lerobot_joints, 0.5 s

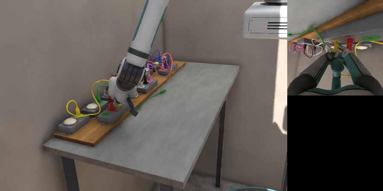R joints -46 68 86 -71 56 105, 587 261 81, 56 -55 -61, 80 19 57, 23, tips 0 24 110, -7 6 129, 1 12 143, 16 -18 82, -9 -1 144. Torso joints 884. Base. Camera 79 1074 473, 41 -83 -38, -91 -42 -5
{"j1.pos": -45.9, "j2.pos": 68.4, "j3.pos": 85.9, "j4.pos": -71.2, "j5.pos": 56.5, "j6.pos": 105.0, "grip.pos": 15, "thumb_x.pos": 0.0, "thumb_y.pos": 23.5, "thumb_z.pos": 110.0, "index_x.pos": -6.8, "index_y.pos": 6.0, "index_z.pos": 128.8, "middle_x.pos": 1.4, "middle_y.pos": 11.5, "middle_z.pos": 143.1, "ring_x.pos": 15.8, "ring_y.pos": -17.6, "ring_z.pos": 82.4, "little_x.pos": -8.5, "little_y.pos": -0.8, "little_z.pos": 143.7, "t1.pos": 883.7, "forward.pos": 0.0, "left.pos": 0.0, "turn_left.pos": 0.0}

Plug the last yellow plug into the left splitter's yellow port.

{"j1.pos": -45.4, "j2.pos": 69.6, "j3.pos": 82.8, "j4.pos": -66.1, "j5.pos": 57.4, "j6.pos": 102.5, "grip.pos": 13, "thumb_x.pos": 0.0, "thumb_y.pos": 26.8, "thumb_z.pos": 105.6, "index_x.pos": -16.8, "index_y.pos": 5.8, "index_z.pos": 117.6, "middle_x.pos": -6.1, "middle_y.pos": 0.8, "middle_z.pos": 135.0, "ring_x.pos": 12.3, "ring_y.pos": -16.6, "ring_z.pos": 93.0, "little_x.pos": 3.2, "little_y.pos": 6.7, "little_z.pos": 134.9, "t1.pos": 883.7, "forward.pos": 0.0, "left.pos": 0.0, "turn_left.pos": 0.0}
